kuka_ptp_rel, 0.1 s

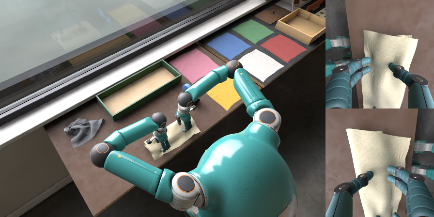R joints 113 53 -83 117 -91 80 89, 420 -64 43, 0 0 -100, -100 -1 0, 29, tips 0 -23 145, 12 24 147, -12 23 147. L joints 114 60 -88 124 -90 76 89, 403 103 39, -1 -1 -100, 100 0 -1, 39, tips 0 28 145, 12 -28 147, -12 -28 147. Torso joints 371. Base. Camera -69 425 1119, 49 -35 -80, -61 -79 -2

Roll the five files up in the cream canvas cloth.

R: PTP_REL {A1 -0.12, A2 -0.14, A3 -0.03, A4 -0.67, A5 -0.05, A6 -0.04, A7 -0.55}
R: GRIP(31.4)
L: PTP_REL {A1 -0.04, A2 -0.09, A3 0.05, A4 -0.58, A5 0.11, A6 0.04, A7 -0.51}
L: GRIP(40.5)
